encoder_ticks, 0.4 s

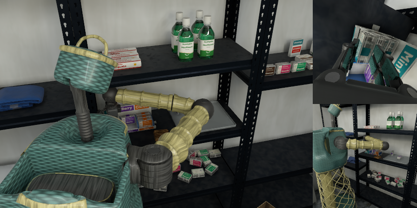R joints 82 24 97 115 -110 -91 -21, 648 102 78, 26 10 -96, 90 34 28, 38. Torso joints 737. Base. Camera -702 -350 1046, 85 12 -52, 13 -99 -3
2983,2320,3153,3359,795,1018,1805,38,737,0,0,2048

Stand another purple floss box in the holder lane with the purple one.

2993,2351,3176,3370,785,1002,1854,38,738,0,0,2048
